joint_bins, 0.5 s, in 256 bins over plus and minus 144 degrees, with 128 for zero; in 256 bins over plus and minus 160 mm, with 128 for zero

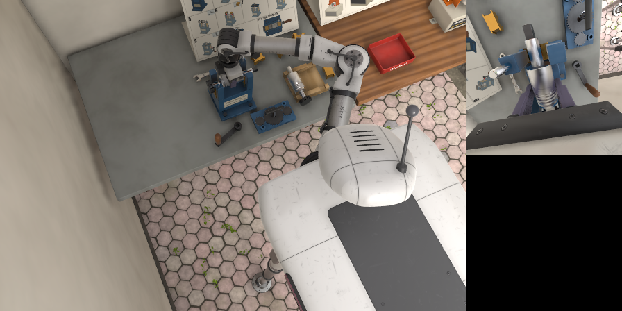R joints 46 104 -90 105 -76 86 -31, 727 63 161, 0 0 -100, -100 0 0, 41. Torso joints 649. Base. Camera -6 351 1587, 31 -12 -94, -39 -92 -1

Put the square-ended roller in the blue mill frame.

128 127 127 128 127 127 128 72 128 128 128 128
